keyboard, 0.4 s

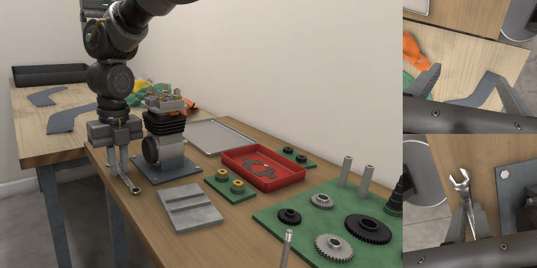R -182 327 584, 1 100 0, 83 -1 56, 13. L -271 74 848, 0 100 1, -84 0 -55, 90. Base. Camera 339, 1 37 93, 100 -3 0

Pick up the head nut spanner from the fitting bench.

R> a4 r51 s2 x13
